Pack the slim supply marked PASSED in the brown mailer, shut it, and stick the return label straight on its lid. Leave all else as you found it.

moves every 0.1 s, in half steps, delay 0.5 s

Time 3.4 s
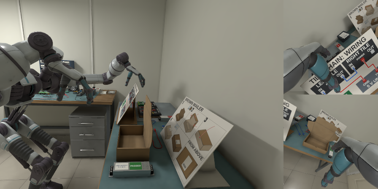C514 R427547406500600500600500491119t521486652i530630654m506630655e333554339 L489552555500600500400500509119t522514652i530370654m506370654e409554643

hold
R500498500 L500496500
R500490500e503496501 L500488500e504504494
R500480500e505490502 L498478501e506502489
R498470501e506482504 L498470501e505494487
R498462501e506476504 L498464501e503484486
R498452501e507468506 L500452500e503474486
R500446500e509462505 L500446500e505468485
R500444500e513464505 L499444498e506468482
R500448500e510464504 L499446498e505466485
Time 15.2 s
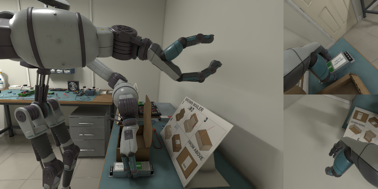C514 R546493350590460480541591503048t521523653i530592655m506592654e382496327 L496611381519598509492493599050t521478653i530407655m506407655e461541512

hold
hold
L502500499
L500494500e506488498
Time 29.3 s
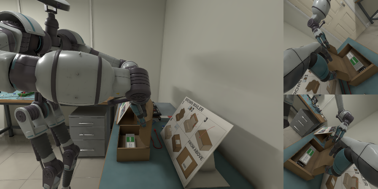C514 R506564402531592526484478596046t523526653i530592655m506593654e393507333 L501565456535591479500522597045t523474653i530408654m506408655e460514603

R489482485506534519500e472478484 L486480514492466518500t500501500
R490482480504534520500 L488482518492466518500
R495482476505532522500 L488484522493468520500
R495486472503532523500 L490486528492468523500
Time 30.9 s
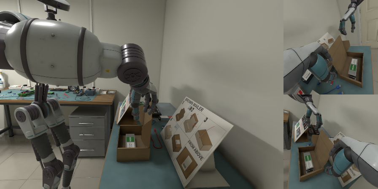C514 R505552387494597524563485576048t522524653i530592655m506593654e387495328 L498553470498597475424515564048t521476653i530408654m506408655e452517613

R514522524 L518520480499494503500
R504506509500502500500 L504504490
hold
hold
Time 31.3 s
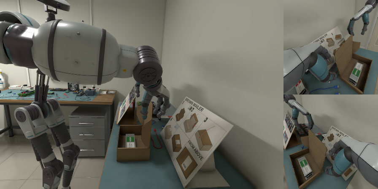C514 R517553391482594529581497559048t522524653i530592655m506593654e400493335 L510555468488594468410503544048t521476653i530408654m506408655e456520605

hold
hold
hold
R502500499 L503500501
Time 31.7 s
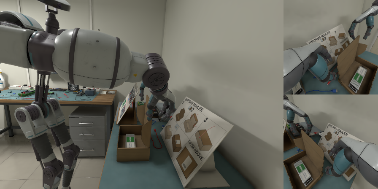C514 R520557395481593530584500555048t522524653i530592655m506593654e402494336 L514558465486593467408501540048t521476653i530408654m506408655e458522602

hold
hold
hold
R502514504 L502514499
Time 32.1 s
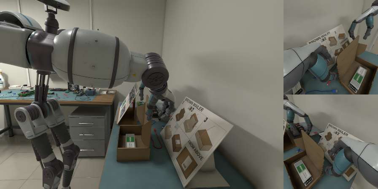C514 R520557395481593530584500555048t522524653i530592655m506593654e402494336 L514558465487594467408501540048t521476653i530408654m506408655e458522602

R502528506 L501528497
R504548509500498500500 L500546496
R505554511e513518510 L501554493500498500500
R500554515500496500500 L500554489
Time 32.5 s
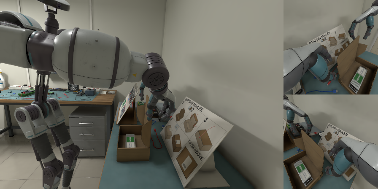C514 R520557395481593530584500555048t522524653i530592655m506593654e402494336 L514558465487594467408501540048t521476653i530408654m506408655e458522602

R492542516 L494542485
R481522521 L485524480
R471508525 L477510470e506508482
R469500526 L474500468
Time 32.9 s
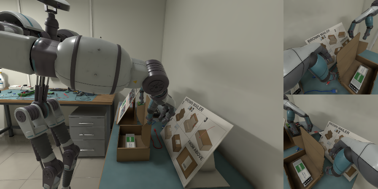C514 R521565397481593530583500556048t522524653i530592655m506593654e404498338 L514566464487594467408501540048t521476653i530408654m506408655e456526601

R468502526t501500501 L472500468
R460504519 L465504478
R453506506 L453506485t502499500
R447512498t503501500e460494477 L447512492t503499500
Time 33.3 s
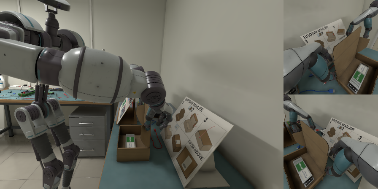C514 R518571401480593530583500556048t521524653i530592655m506593654e403500337 L512572460487593467408501539048t521477653i530408654m506408655e456530598

R446522496e462496481 L448520493
R455530495t503501500 L453530496t503498500
R458536493t503501500 L458536498
R461540488 L458540504t503498500
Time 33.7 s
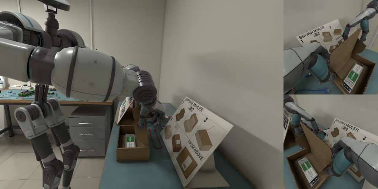C514 R512571404480594529583500556049t519523653i530592655m506593654e399499335 L506573456487594467408501539049t519477653i530408654m506408655e457531596

R460532482i500498500 L459532510e483514516
R464520476i500497499 L466518518i500502500e486502523
R469514476i500496499 L473500524t501501500i500500501m500498499
R481508484 L481468521500500504500t500506500i500495500m500494499
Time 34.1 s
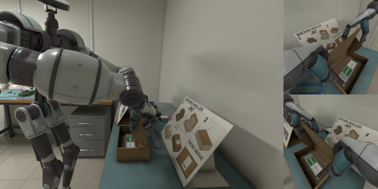C514 R501577403481594530583499556050t521523654i530594655m506593654e390499331 L495578455487594467408501539049t521477653i530406654m506408655e453536597

R491504493t499500500i500497500m500498500 L483436507t498510500i500491500m500491500
Ri500497500m500497500 L477418475507500501500
Rm500497500 L462420444514502498500t499505500e558472426
R499504498t499500500m500497500 L450432415523504493500e577474382
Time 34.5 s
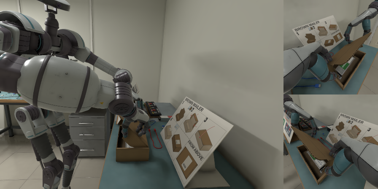C514 R494582399481594530583499556050t523524653i530593654m506594654e383501328 L488582458487594467408501539048t523476653i530407655m506407655e450538601

L448454400530504488500i500499500e577476351
Rm500497500 L443482392533504484500e569486327
L441502394534504482500e553486323
Ri500501500m500497499 L447518414528502484500e534492350
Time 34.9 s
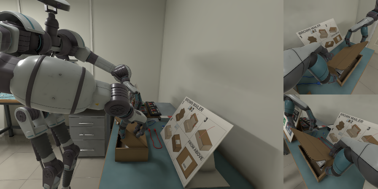C514 R493582398481594530583499556049t522524653i530592654m506593655e382501328 L483568455486594470408499539066t521485653i530399655m506398655e456533596

L462516438521502487500
L479510470
hold
Ri500501500 L501500502500500500500
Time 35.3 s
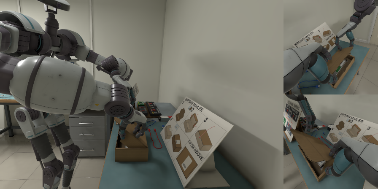C514 R493583398480593530583499556047t522524653i530590654m506592655e382501328 L472563435495599490409499541068t521486653i530398655m506398655e469530565

hold
Rm500499500
hold
hold
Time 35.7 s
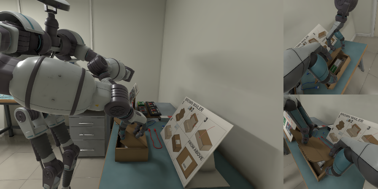C514 R493583398480593530583499556048t522524653i530591654m506592654e382501328 L467566428500600500409500542068t521486653i530398655m506398655e471529550

Rm500499500 L497500499
Rm500500501
Rm500501500
hold
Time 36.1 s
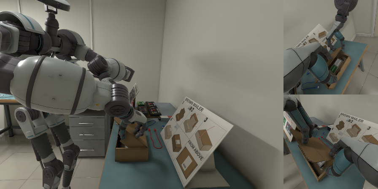C514 R493582398480593530583499556048t522524653i530592654m506591654e382501328 L467566428500600500409500542068t521486653i530398655m506398655e471529550

hold
L496504500
R507500501t500498500i500502500m500502500 L489510500500502500500
R534494503500502500500t500495499i500505500m500506500 L478520498500504500500
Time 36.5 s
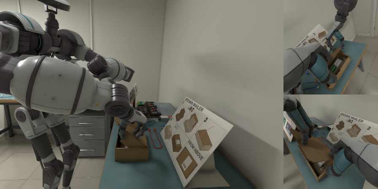C514 R493582398480593530583499556048t522524653i530592654m506592654e382501328 L467566428500600500409500542068t521486653i530398655m506398655e471530550

R565488506500504500500t500494500i500505500m500506500e551500520 L471528499500504500500
R581490512501502497500t500496500e566506529 L469536498501504502500
R579496517502494495500e563516532 L471542499i500502500
R555508523507482491500i500501500e550532531 L471544499i500503500
R533518528509472485500e540542529 L469548498
R518524529508466484500e534546529 L472546496
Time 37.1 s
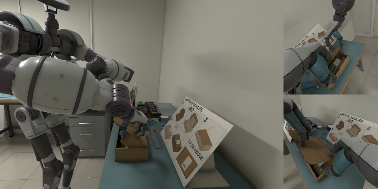C514 R497582398481593530583499555055t521521653i530596654m506596654e387501330 L464568427501600500410501543068t521486653i530396655m506398655e470532550

R517522530510464483500e535546533 L475548497i500503500
R517524532511464485500 L480550499
R517526532511466485500 L483550501500500500500e487520501
R517526532509466485500 L487544499
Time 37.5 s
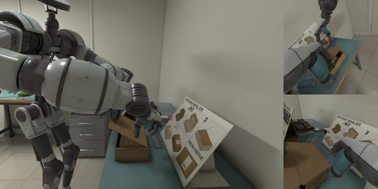C514 R511582402482593532579494562060t521518653i530598654m506598654e398507336 L458577427500600500410500544068t521486653i530397655m506398655e468537549

R518524529509464485500 L489538500
R517524532509464485500 L487538501i501501499
R517524532511464485500 L489536500
R519524531511464485500 L488536498501500497500
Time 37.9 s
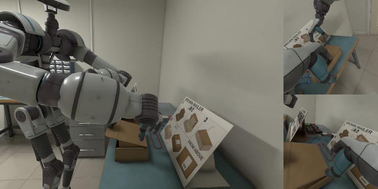C514 R514586408485593534559481578060t521518653i530598654m506598654e406516344 L454586427500600500410500544068t521486653i530398655m506398655e465542549

R518526529510466487500 L488538498501500493500i500499501e491512495
R512528530506470489500 L488538498501500491500i499498501e491512495
R505530528505476491500 L489540500501500491500e490514496
R492536529502484495500 L487544501501500493500e488520496
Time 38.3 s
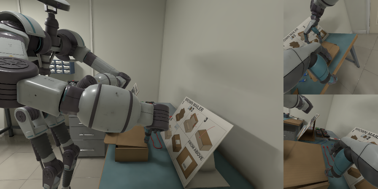C514 R518591415487592537536470588060t521518653i530598654m506598654e415524354 L451594427500600500410500544067t521486653i530400654m506398655e462546549

R485538526501492497500 L490546502500500494500m500498501e488520498
R482534520 L494542502500500496500
R483530518 L498538501500500496500m499496501
R491518510 L503524501501500491500
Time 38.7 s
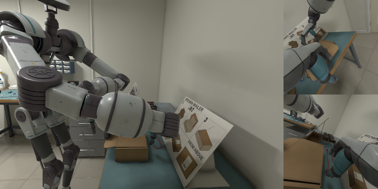C514 R521595420487591540514462591060t521518653i530598654m506598654e423528364 L450600426505600500410504544067t521486653i530398655m506398654e461548548

R500506504 L507510501502498484500m499495501
L512496502504498477500m499495501
L514482503504498472500e508488477
L517474504503500475500m499495502e513482479
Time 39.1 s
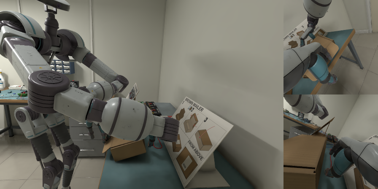C514 R518603426487591540506460592060t521518653i530598654m506598654e424533368 L447608426511599500411510545067t521486653i529398655m506401654e458552546

Re503494497 L522472502502500480500m500496502e514480486
L531476502502498484500e515480494
L542476502501498487500
L547482504502500488500m500499500
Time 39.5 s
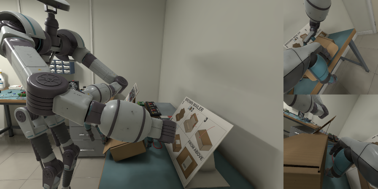C514 R517605427487591540506460592060t521518653i530598654m506598654e424533368 L448609426523597501413520544067t521486653i529398655m506400654e458553544

L549488504502500488500m500502499
L549492504501500487500m500503499e514480507
R500500500 L549496504501500487500e513478505
L542500502502500488500e510484504
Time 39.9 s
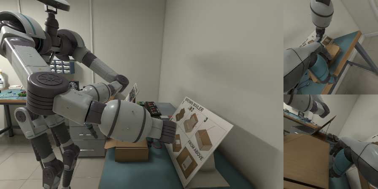C514 R518605427487591540506460592060t521518653i530598654m506598654e424532368 L453602427539592502417534544069t521486653i529398655m506395656e461548541

L527500502500500494500e506492504
L496494500498500505500i501500500e502498504
L471484499499500518500
L449472497499500529500t499498500
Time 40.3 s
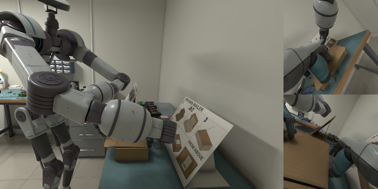C514 R518605427487591540506460592060t521518653i530598654m506598654e424532368 L464600428547588503420541545069t521486653i529398655m506397655e464544542

L440462496498500533500e497504503
L442446496497500536500e503498501
L453430496497500536500e506490500
L478416498499500535500e511482506
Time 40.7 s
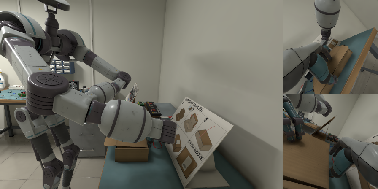C514 R517605427487591540506460592060t521518653i530598654m506598654e424533368 L467599428549587503421543545070t522488653i530397655m506397655e465543543

L506404500498500533500e517470510
L543406500499500529500i499500500e521460519
L570424497499500524500e522458521
L592460488e518464517
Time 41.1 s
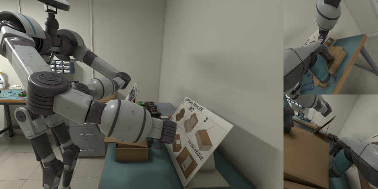C514 R518605427487591540506460592060t521518653i530598654m506598654e424532368 L454590427526596501413523544068t521486653i530397655m506397655e464543544

L600494481501500502500e512476508
L586510478500500496500t500501500e507486501
L566510482e504490498
L535506490
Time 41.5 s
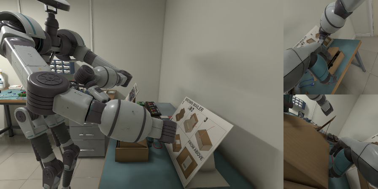C514 R517605427487591540506460592060t521518653i530598654m506598654e424532368 L455575427507600500411507544068t521486653i530398655m506397655e467538546

L514502497
hold
hold
L500500500499500498500
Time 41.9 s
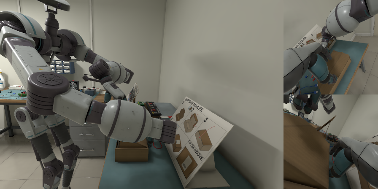C514 R518605427487591540506460592060t521518653i530598654m506598654e424532368 L474571423503600501410502544068t521486653i529397655m506397655e470532548

hold
hold
hold
hold
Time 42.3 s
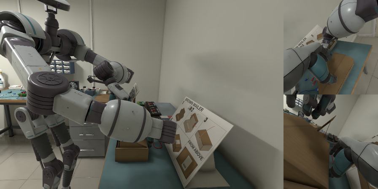C514 R517605427487591540506460592060t521518653i530598654m506598654e424532368 L478571422503600501410503544069t521486653i529397655m506397655e470532548

R498498501
hold
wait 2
L484506504
L466512507501500497500
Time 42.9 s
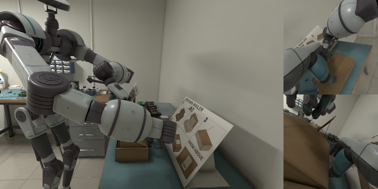C514 R517605427487591540506460592060t521518653i530598654m506598654e424532368 L478571422504600500410504544069t521486653i529397655m506397655e470532548

L443520513500500496500
L428524514500500496500e489524500
L421530517500500496500e488526498
L426530515501500493500e487526495
